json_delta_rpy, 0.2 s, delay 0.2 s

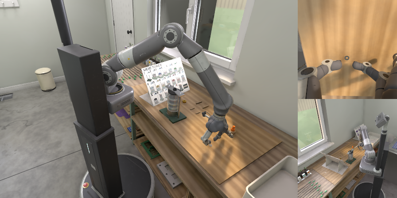R 299 -548 42, 0 1 -100, 93 -36 0, 26, tips 0 -26 158, 30 124 157, 0 24 160, -30 123 158. Base. Camera -479 -742 780, 64 55 -53, 65 -76 0

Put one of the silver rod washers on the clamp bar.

{"arm": {"position": {"x": 0.1, "y": -0.6, "z": -0.1}, "rotation": {"roll": 0.2, "pitch": 0.1, "yaw": 0.0}}}
